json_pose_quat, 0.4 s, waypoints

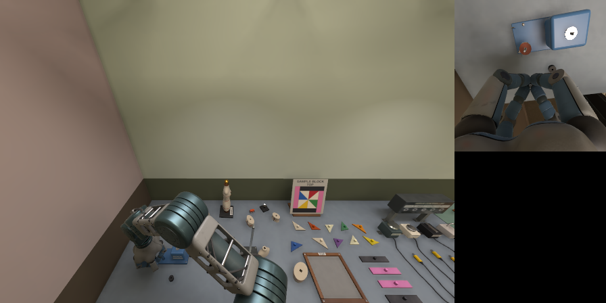R 312 535 115, 0 1 -100, -72 -69 -1, 8, tips 0 -12 157, 13 0 157, 0 14 157, -14 0 156. Base. Camera 29 175 868, 85 11 -51, 13 -99 0
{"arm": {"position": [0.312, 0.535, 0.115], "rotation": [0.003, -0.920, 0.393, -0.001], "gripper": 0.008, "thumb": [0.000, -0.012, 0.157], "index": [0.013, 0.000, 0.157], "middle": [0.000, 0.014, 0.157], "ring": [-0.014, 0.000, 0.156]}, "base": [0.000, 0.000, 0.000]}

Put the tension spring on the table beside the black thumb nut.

{"arm": {"position": [0.268, 0.529, 0.062], "rotation": [0.002, -0.920, 0.393, -0.001], "gripper": 0.000, "thumb": [0.000, -0.009, 0.155], "index": [0.009, 0.000, 0.155], "middle": [0.000, 0.010, 0.155], "ring": [-0.011, 0.000, 0.155]}, "base": [0.000, 0.000, 0.001]}
